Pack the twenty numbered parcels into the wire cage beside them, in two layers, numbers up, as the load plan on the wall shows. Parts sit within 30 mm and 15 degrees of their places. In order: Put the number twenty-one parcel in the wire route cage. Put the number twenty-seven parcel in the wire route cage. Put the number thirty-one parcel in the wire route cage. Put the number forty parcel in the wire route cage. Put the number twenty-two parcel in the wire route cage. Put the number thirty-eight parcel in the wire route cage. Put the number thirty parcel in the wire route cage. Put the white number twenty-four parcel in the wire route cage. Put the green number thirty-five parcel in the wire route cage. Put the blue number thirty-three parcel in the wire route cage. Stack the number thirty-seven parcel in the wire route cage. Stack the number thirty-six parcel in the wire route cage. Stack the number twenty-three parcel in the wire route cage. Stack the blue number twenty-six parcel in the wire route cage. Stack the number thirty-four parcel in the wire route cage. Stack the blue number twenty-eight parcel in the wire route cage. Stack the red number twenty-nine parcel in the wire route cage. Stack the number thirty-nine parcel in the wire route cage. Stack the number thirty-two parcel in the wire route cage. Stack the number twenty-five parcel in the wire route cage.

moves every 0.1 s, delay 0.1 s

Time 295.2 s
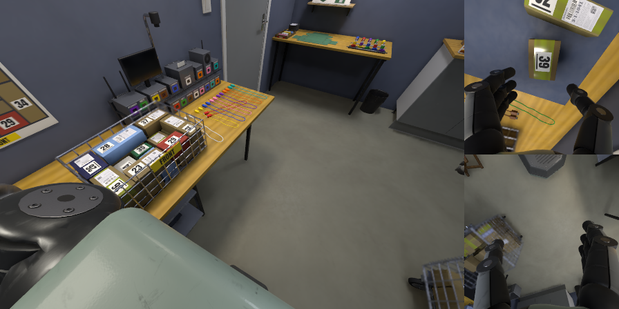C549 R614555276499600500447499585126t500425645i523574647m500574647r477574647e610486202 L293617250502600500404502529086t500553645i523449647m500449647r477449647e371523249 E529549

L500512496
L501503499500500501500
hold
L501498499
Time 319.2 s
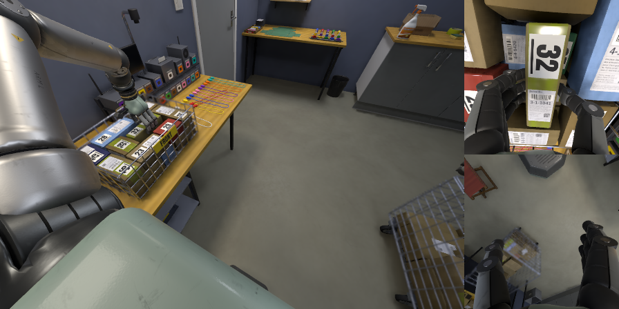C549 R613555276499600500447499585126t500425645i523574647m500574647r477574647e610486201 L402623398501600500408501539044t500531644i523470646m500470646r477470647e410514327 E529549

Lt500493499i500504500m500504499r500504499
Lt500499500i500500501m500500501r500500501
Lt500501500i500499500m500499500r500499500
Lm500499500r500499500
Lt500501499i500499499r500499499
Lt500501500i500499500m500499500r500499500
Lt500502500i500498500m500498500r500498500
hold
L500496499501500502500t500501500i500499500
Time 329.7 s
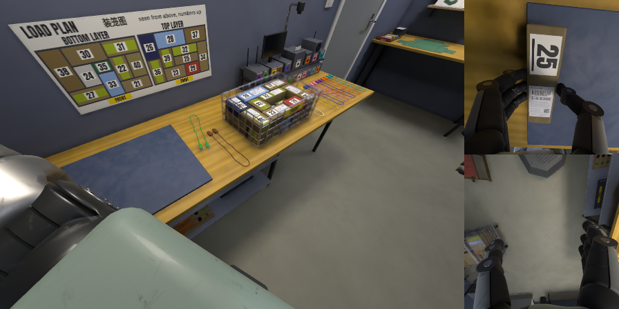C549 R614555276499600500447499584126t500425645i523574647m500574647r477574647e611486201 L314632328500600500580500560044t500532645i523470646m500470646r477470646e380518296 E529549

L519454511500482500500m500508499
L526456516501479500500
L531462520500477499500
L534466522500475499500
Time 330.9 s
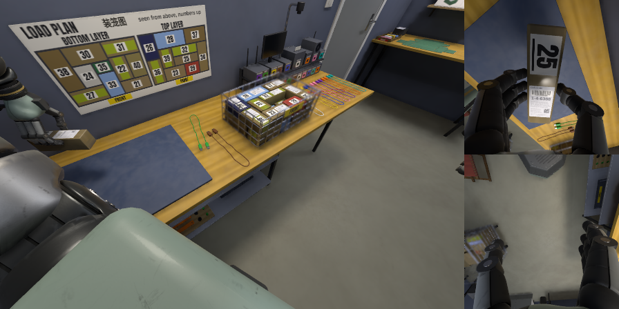C549 R614555276499600500447499585126t500425645i523574647m500574647r477574647e610486201 L357595358500600500488500599044t500532645i523470647m500470647r477470646e399491294 E529549

L543492528500475500500
L543494529501475499500
L542496528501475499500
L543497528500475500500
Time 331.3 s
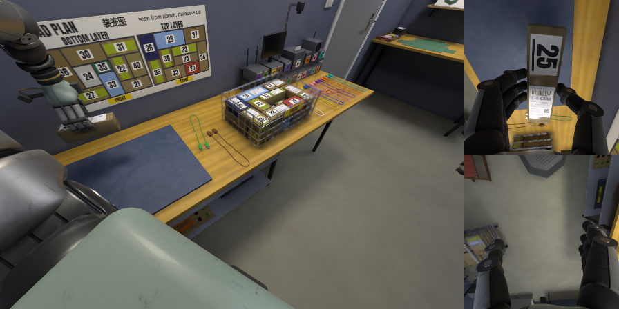C549 R614555276499600500447499585126t500425645i523574647m500574647r477574647e610486201 L376592371500600500452500588044t500532645i523470647m500470647r477470646e401493299 E529549

L544498529500475500500
L544499529500475499500
L542498527501476499500
L539498525501477500500
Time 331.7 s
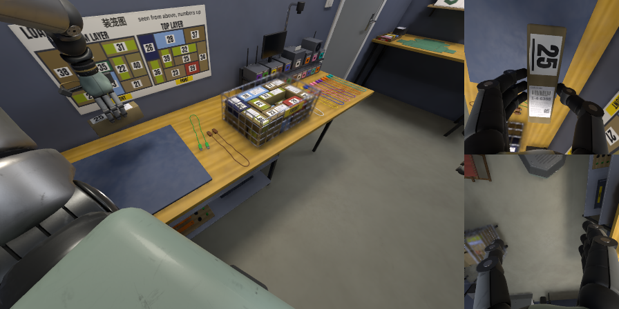C549 R614555276499600500447499585126t500425645i523574647m500574647r477574647e610486201 L395592384500600500422500563044t500532645i523470647m500470647r477470646e405496309 E529549

L534498521500481500500
L526498516500485499500
L516498509501491499500
hold
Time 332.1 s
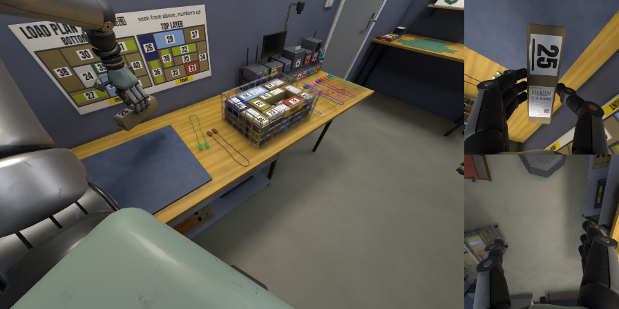C549 R613555276499600500447499585126t500425645i523574647m500574647r477574647e610486200 L408592392500600500408500540044t500532645i523470647m500470647r477470646e410499316 E529549

L500498499
L500499498500500500500
hold
hold
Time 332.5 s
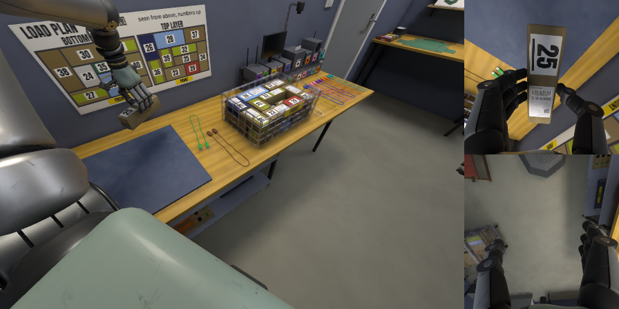C549 R613555276499600500447499585126t500425645i523574647m500574647r477574647e610486201 L409592393500600500408500539044t500532645i523470647m500470647r477470646e411499316 E529549

L500498499 B502500498
B508499491
B518497482
B527495473
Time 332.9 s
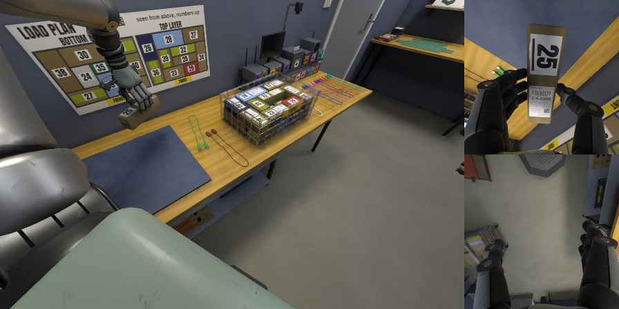C549 R614555276500600501447499584126t500425645i523574647m500574647r477574647e612486202 L409592393500600501408500539044t500532645i523470647m500470647r477470646e414499319 E529549

B535493465
B542491457
B547490452
B552489447
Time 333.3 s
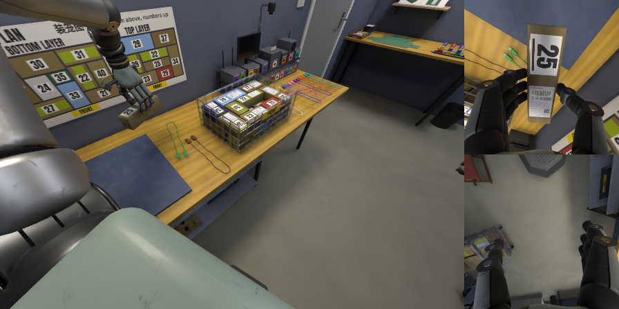C549 R614555276499600500447499585126t500425645i523574647m500574647r477574647e612486201 L409592393500600500408500539044t500532645i523470647m500470647r477470646e415499320 E529549

B554488444
B555487444
B556487443
B553489445
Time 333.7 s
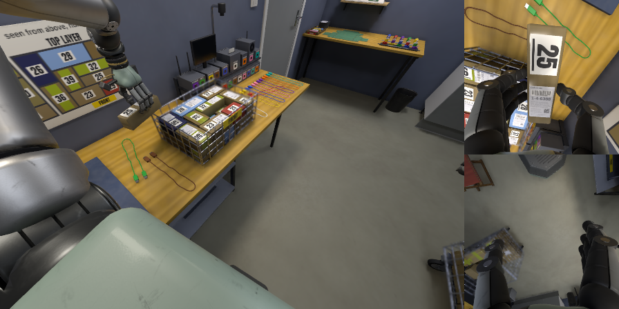C549 R614555276499600500447499585126t500425645i523574647m500574647r477574647e612486200 L409592393500600500408500539044t500532645i523470647m500470647r477470646e415499320 E529549

B549489448
Li500508498r500507499 B545490454
B539492460
B530494468
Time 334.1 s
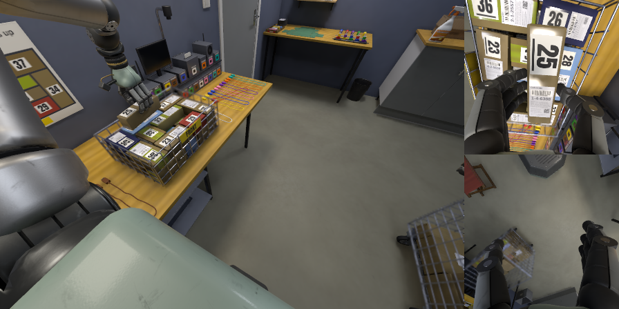C549 R613555276499600500447499584126t500425645i523574647m500574647r477574647e610486199 L409592393500600500408500539044t500532645i523470647m500470647r477470646e413499318 E529549

B522496477
B514498486
hold
hold
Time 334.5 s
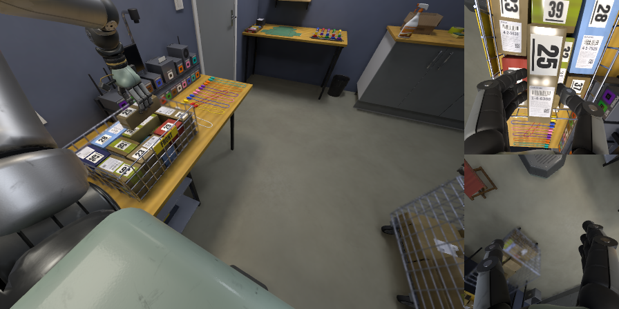C549 R613555275499600500447499584126t500425645i523574647m500574647r477574647e609486199 L408592392500600500408500539044t500532645i523470646m500470647r477470647e409498315 E529549

hold
hold
hold
hold
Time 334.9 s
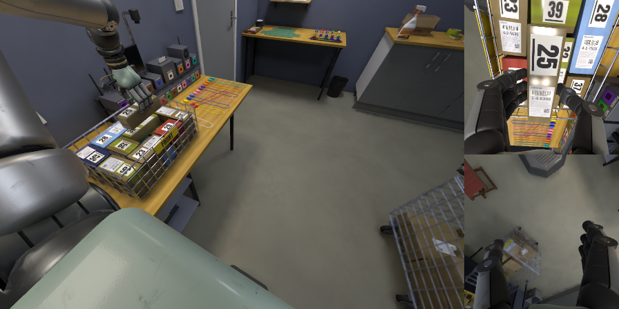C549 R613555276499600501447499584126t500425645i523574647m500574647r477574647e610486201 L409592393500600500408500539044t500532645i523470646m500470647r477470647e411499316 E529549

hold
hold
L500500498
L502508498500500501500
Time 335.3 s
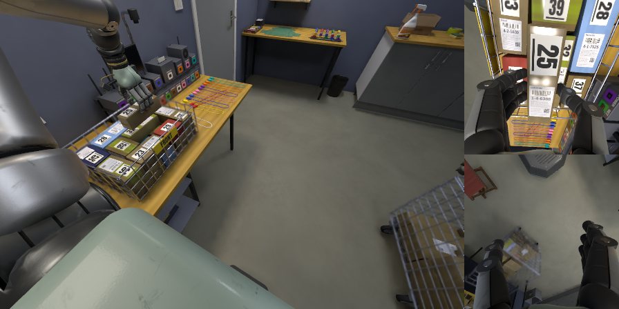C549 R613555276499600500447499584126t500425645i523574647m500574647r477574647e610486201 L409592393500600500408500539044t500532645i523470646m500470647r477470647e411499316 E529549

R501500499 L504518499499500502500
L504527499
L503530499
L501528498500500500500
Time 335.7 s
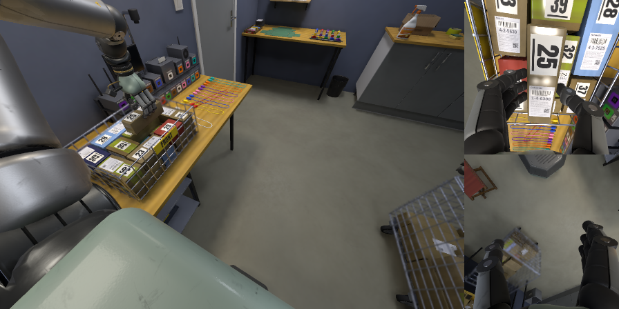C549 R614555276499600500447499584126t500425645i523574647m500574647r477574647e610486201 L410602393498600499408499539044t500532645i523470646m500470647r477470647e409504319 E529549

L500524498
L500520498
L501517499
L501512499
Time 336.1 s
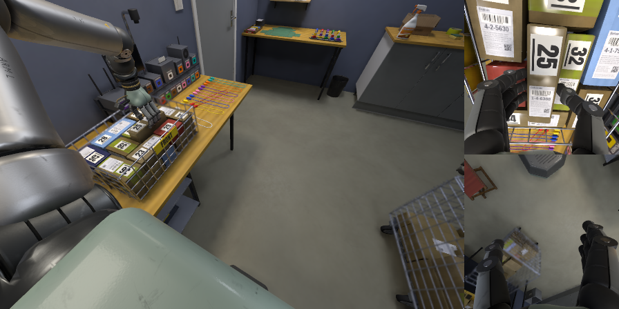C549 R614555276499600500447499584126t500425645i523574647m500574647r477574647e610486201 L410613393498600499408499539044t500532645i523470646m500470647r477470647e408509322 E529549

L500507498
L500503498
hold
hold
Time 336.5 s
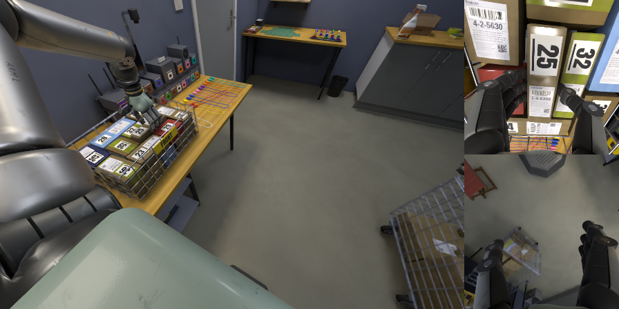C549 R614555276499600500447499585126t500425645i523574647m500574647r477574647e610486201 L410616393498600499408499539044t500532645i523470646m500470647r477470647e407510323 E529549

hold
Lt500489498i500506499m500506499r500506499
Lt500496500i500502500m500502500r500502500
Lt500501500i500499500m500499500r500499500
hold
Lt500501500i500499500m500499500r500499500
Li500499500m500499500r500499500
Lt500503500i500497500m500497500r500497500
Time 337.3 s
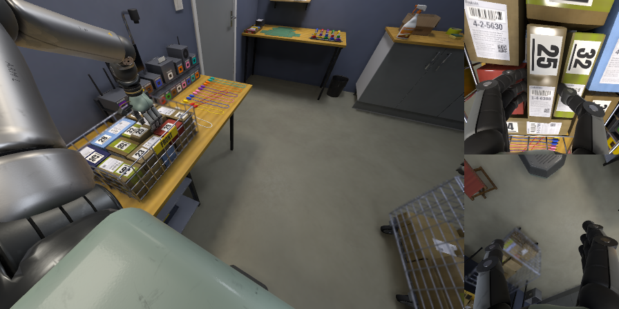C549 R614555276499600500447499584126t500425645i523574647m500574647r477574647e610486201 L410616393498600499408499539048t500534645i523468647m500468647r477469647e407510323 E529549

Lt500504500i500496500m500495500r500495500
Lt500504500i500497500r500495500
Lr500495500
L501497499t500501500
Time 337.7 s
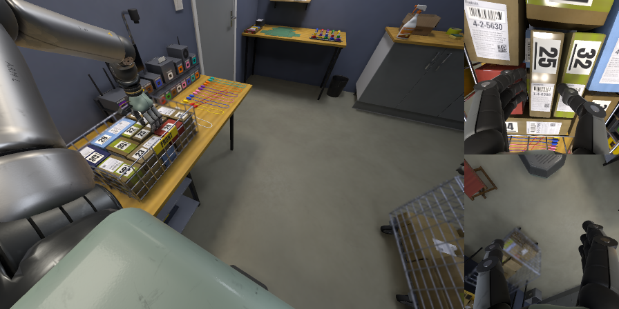C549 R614555276499600500447499584126t500425645i523574647m500574647r477574647e610486201 L410616393498600499408499539054t500537645i523465647m500465647r477465647e407510323 E529549

L501487499
L501475498m500501500
L501463498m500501500r500501500
L501455497
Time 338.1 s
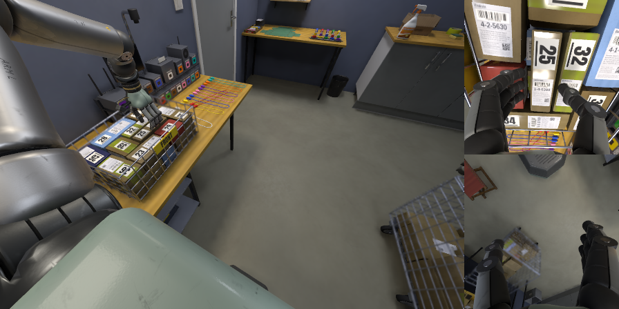C549 R614555276499600500447499584126t500425645i523574647m500574647r477574647e610486200 L410609393498600499408499539056t500537645i523465647m500464647r477463647e409505320 E529549

L504452497
L508454496500500499500
L512460493e507486491
L515466491500500499500e502492493
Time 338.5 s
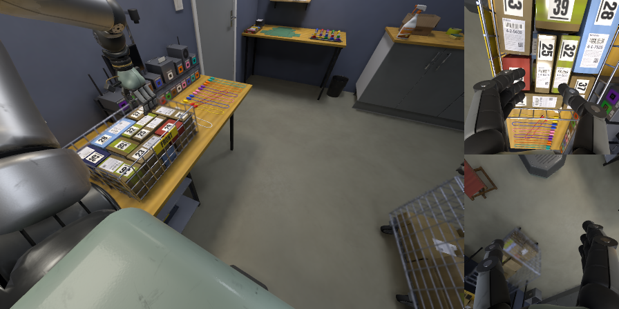C549 R614555276499600500447499585126t500425645i523574647m500574647r477574647e610486201 L413589392499600500408499539055t500537645i523465647m500464647r477464647e412497315 E529549

L516478491e499497496
L515488492e499499498
L509495495e501499500
hold
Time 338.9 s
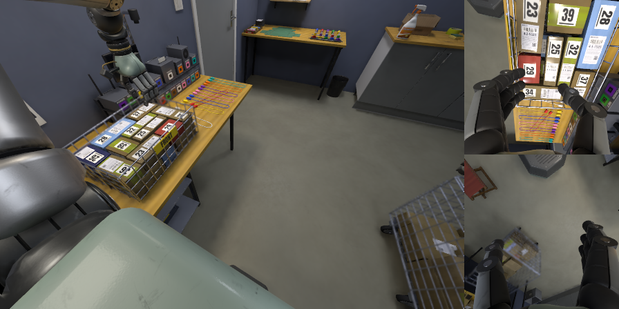C549 R614555276499600500447499585126t500425645i523574647m500574647r477574647e610486201 L419581389500600500408500539055t500537645i523465647m500464647r477464647e411495313 E529549

hold
hold
hold
hold
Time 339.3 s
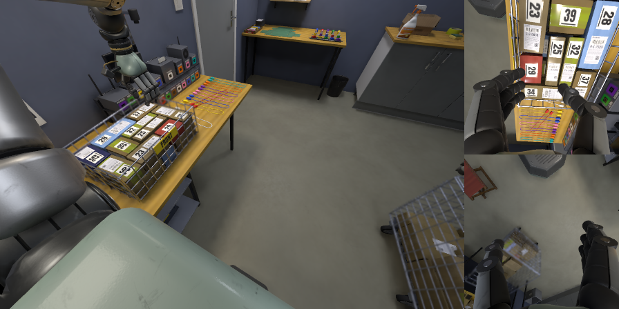C549 R614555276499600500447499585126t500425645i523574647m500574647r477574647e610486201 L419581389500600499408500539055t500537645i523465647m500464647r477464647e411495313 E529549

hold
hold
hold
hold
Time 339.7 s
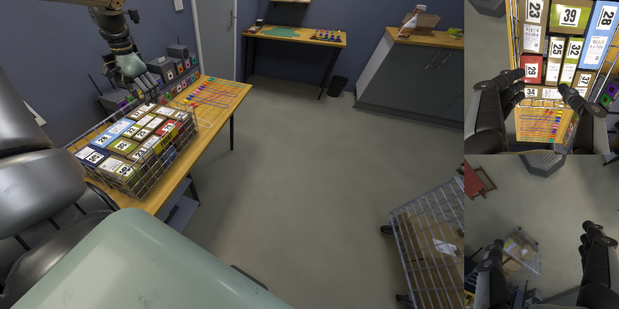C549 R614555276499600500447499584126t500425645i523574647m500574647r477574647e610486201 L419581389500600499408500539055t500537645i523465647m500464647r477464647e411495313 E529549

hold
hold
hold
hold
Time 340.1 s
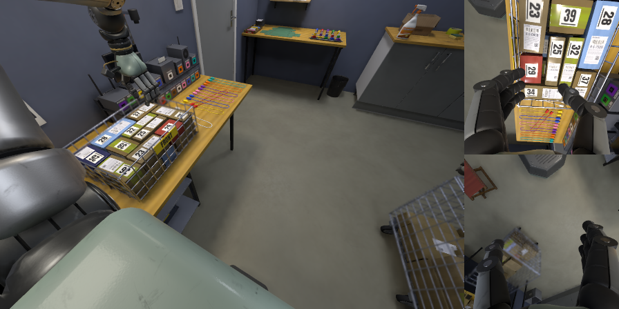C549 R614555276499600500447499584126t500425645i523574647m500574647r477574647e610486201 L419581389500600499408500539055t500537645i523465647m500464647r477464647e411495313 E529549

done
